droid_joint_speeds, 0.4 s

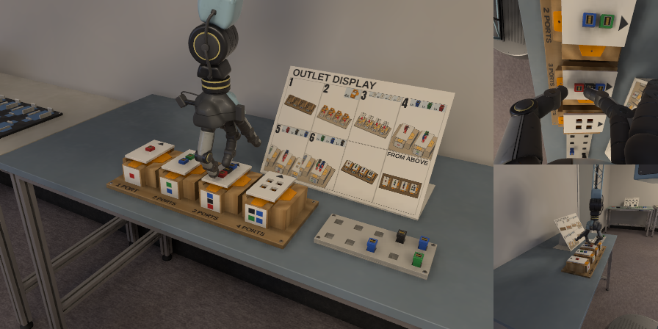R joints 29 67 11 121 39 -13 -76, 509 -137 115, 5 1 -100, 97 22 5, 28, tips 0 -27 176, 30 123 158, 0 25 178, -30 120 161. Torso joints 851. Camera -120 -792 577, 66 60 -46, 68 -74 1

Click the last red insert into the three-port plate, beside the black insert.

[0.07, 0.07, 0.03, 0.00, -0.08, -0.08, 0.02, 0.81, 0.000, 0.000, 0.000, 0.000, 0.002, -0.003, 0.000, 0.000, 0.000, 0.000, -0.005, 0.004, 0.000]
